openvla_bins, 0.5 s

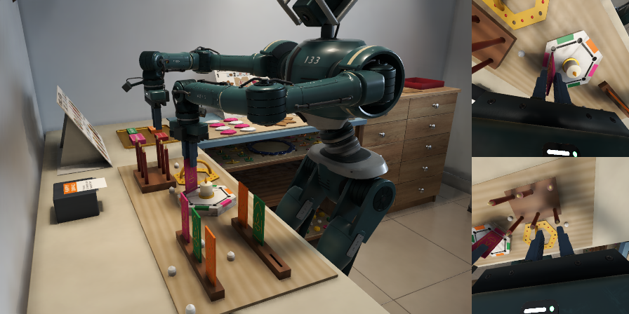R -263 -108 1257, 2 94 34, -41 -31 86, 25. L -134 14 1103, 1 94 33, 81 19 -56, 14. Base. Camera 1294, -1 -94 -34

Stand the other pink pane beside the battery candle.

128 128 128 128 128 128 59 128 105 111 128 124 126 51 128 128 128
